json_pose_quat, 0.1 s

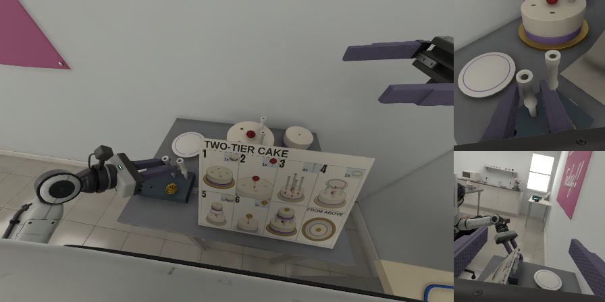R 440 -195 436, -5 100 -7, 100 6 4, 128. L 410 242 113, 65 -50 -57, -61 -79 0, 33. Base. Camera 146 10 547, 63 8 -77, 13 -99 0
{"right": {"position": [0.440, -0.195, 0.436], "rotation": [0.485, -0.491, -0.541, -0.480], "gripper": 0.128}, "left": {"position": [0.410, 0.242, 0.113], "rotation": [0.148, 0.840, -0.285, 0.438], "gripper": 0.033}, "base": [0.000, 0.000, 0.000]}

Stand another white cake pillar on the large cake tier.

{"left": {"position": [0.412, 0.244, 0.114]}}
